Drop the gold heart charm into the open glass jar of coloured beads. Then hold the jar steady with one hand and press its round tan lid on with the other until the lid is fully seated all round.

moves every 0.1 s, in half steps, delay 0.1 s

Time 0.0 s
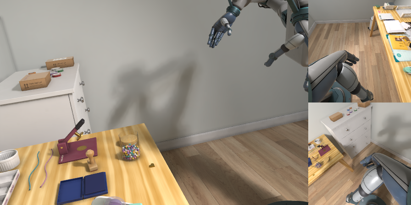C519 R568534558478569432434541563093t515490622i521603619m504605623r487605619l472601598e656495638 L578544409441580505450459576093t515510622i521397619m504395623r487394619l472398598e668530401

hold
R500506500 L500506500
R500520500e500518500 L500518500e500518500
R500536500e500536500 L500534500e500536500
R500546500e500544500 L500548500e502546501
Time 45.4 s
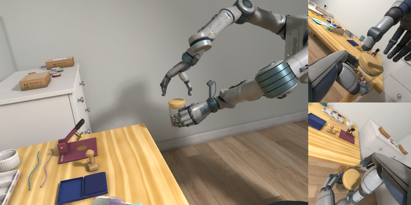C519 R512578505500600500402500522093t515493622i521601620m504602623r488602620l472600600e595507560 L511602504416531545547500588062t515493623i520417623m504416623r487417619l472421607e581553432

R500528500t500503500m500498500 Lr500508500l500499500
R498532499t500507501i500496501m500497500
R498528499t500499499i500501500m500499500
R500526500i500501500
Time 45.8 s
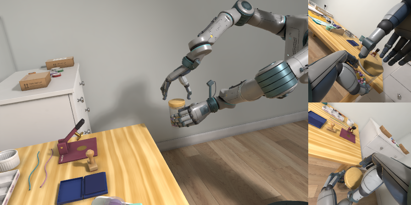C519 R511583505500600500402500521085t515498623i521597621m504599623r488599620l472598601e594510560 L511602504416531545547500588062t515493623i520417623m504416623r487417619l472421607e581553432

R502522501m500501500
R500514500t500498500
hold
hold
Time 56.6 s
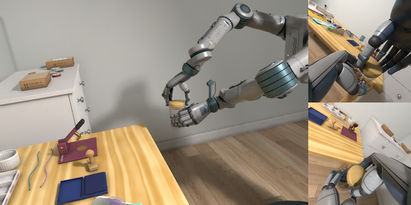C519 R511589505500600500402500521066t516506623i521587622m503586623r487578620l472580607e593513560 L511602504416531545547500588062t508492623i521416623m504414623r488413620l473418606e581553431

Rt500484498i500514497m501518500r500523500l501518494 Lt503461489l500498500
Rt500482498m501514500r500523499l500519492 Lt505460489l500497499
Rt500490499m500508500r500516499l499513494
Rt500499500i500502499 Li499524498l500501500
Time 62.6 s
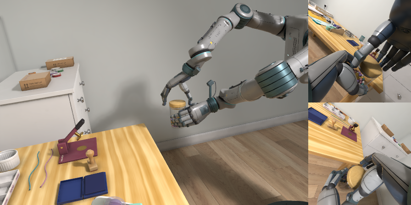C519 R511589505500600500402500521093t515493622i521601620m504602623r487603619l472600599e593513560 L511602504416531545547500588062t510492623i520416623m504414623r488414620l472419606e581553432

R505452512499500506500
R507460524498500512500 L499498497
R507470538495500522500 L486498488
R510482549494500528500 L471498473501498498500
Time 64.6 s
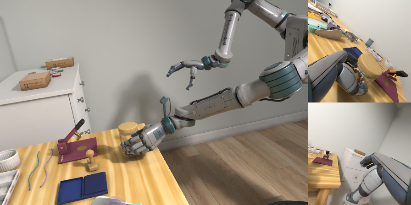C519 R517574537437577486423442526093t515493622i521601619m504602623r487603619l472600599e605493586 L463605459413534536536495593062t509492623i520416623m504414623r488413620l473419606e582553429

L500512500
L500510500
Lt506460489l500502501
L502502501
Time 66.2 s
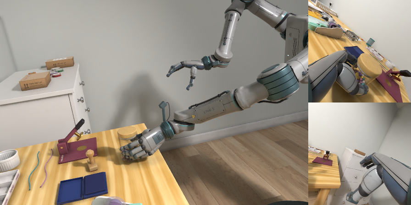C519 R517574537437577486423442526093t515493622i521601619m504602623r487603619l472600599e605493586 L463608458413534535535495593062t510492623i520416623m504414623r488414620l473418606e582555431

Lt500501500i500499500m500499500r500499500
L500498500t500502500i500498500m500498500r500497500l500499499
Lt500504500i500496500m500496500r500496500l500497499
Lt502510499i500490499m500489500r500489500l500490497
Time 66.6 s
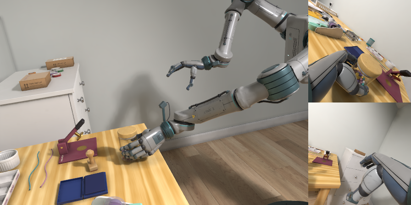C519 R517574537437577486423442526093t515493622i521601619m504602623r487603619l472600599e605493586 L463608458413534535535495593066t510495623i520414623m504413623r488412620l473417606e582555431

Lt504516498i500482495m500483499r500484500l499485495
L500500500t504511499i500487497m500488500r500489500l499487495
Lt503505500i501494498r500495499l499492496
Lt502500500
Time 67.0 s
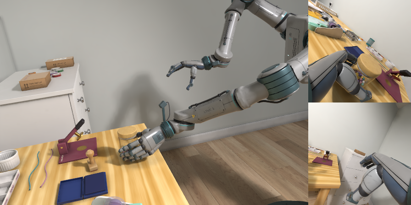C519 R517574537437577486423442526093t515493622i521601619m504602623r487603619l472600599e605493586 L463608458413534535535495593093t513509622i521398620m504397623r488397620l472403601e582555431

Lt501499500
hold
L503500499
L520496493
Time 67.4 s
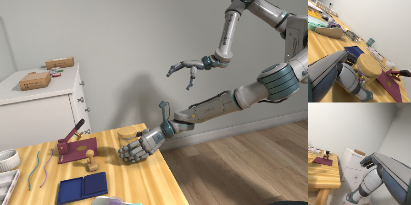C519 R517574537437577486423442526093t515493622i521601619m504602623r487603619l472600599e605493586 L463608458413534535535495593093t515508622i521398619m504397623r488397619l472400599e582555431

L541490483
L557486478
L566484483
L574482501
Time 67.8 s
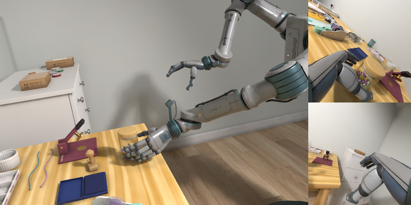C519 R517574537437577485423442526093t515493622i521601619m504602623r487603619l472600599e605493586 L470606456413534535535495594093t515508622i521398619m504397623r488397619l472400599e586552423

L581482523e538490459
L584482538
L583482545
L566484538
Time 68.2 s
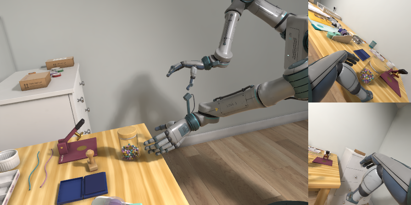C519 R517574537437577485423442526093t515493622i521601619m504602623r487603619l472600599e605493586 L488602459413534535535494594093t515508622i521398619m504397623r488397619l472400599e594549414

L547490527
L524496515
hold
hold
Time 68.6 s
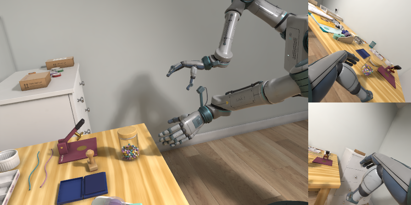C519 R517574537437577485423442526093t515493622i521601619m504602623r487603619l472600599e605493586 L498600465412534535535494594093t515508622i521398619m504397623r488397619l472400599e596548412

hold
hold
hold
hold
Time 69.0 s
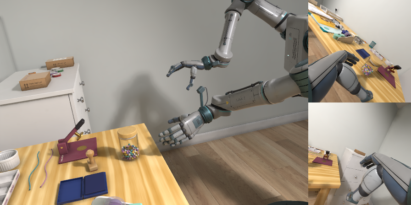C519 R517574537437577486423442526093t515493622i521601619m504602623r487603619l472600599e605493586 L498600465413534535535494593093t515508622i521398619m504397623r488397619l472400599e596548412

hold
hold
hold
hold
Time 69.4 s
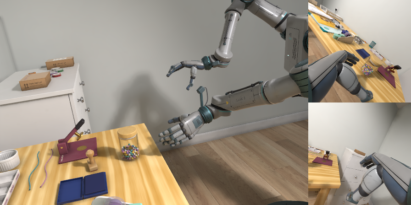C519 R517574537437577486423442526093t515493622i521601619m504602623r487603619l472600599e605493586 L498600465413534535535494593093t515508622i521398619m504397623r488397619l472400599e596548412

hold
hold
hold
hold
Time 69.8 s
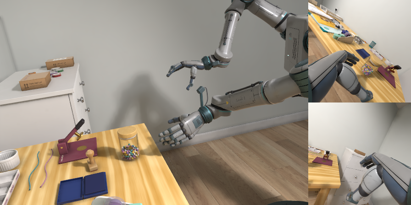C519 R517574537437577486423442526093t515493622i521601619m504602623r487603619l472600599e605493586 L498600465413534535535494593093t515508622i521398619m504397623r488397619l472400599e596548412

hold
hold
hold
hold
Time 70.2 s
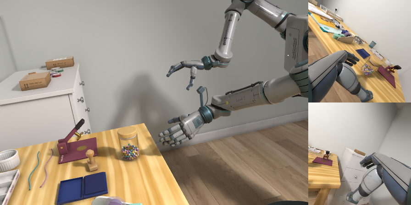C519 R517574537437577486423442526093t515493622i521601619m504602623r487603619l472600599e605493586 L498600465413534535535494593093t515508622i521398619m504397623r488397619l472400599e596548412

done
